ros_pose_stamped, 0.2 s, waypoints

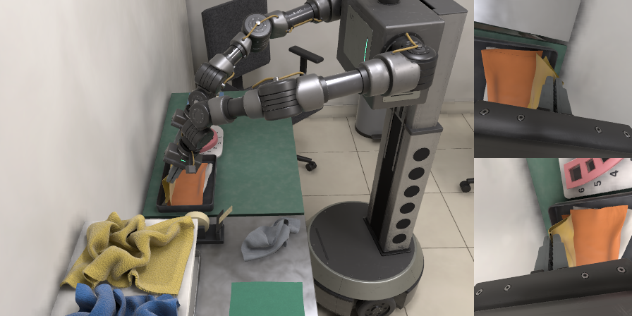R 741 -29 124, 50 -7 -87, -86 13 -50, 3. L 770 161 125, 49 -9 -87, 86 -13 50, 2. Base. Camera 673 1298 1096, -8 -77 -63, -99 14 -5
right_pose: {position: {x: 0.7409, y: -0.0289, z: 0.1240}, orientation: {x: -0.630, y: 0.732, z: -0.196, w: 0.169}}
right_gripper: {position: 0.0033}
left_pose: {position: {x: 0.7699, y: 0.1611, z: 0.1248}, orientation: {x: 0.735, y: 0.627, z: 0.165, w: 0.199}}
left_gripper: {position: 0.0024}
base: {forward: 0.0000, left: 0.0000, turn_left: 0.000}

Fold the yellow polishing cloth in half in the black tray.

right_pose: {position: {x: 0.7256, y: -0.0264, z: 0.1107}, orientation: {x: -0.630, y: 0.732, z: -0.196, w: 0.169}}
right_gripper: {position: 0.0000}
left_pose: {position: {x: 0.7544, y: 0.1646, z: 0.1105}, orientation: {x: 0.734, y: 0.627, z: 0.165, w: 0.199}}
left_gripper: {position: 0.0002}
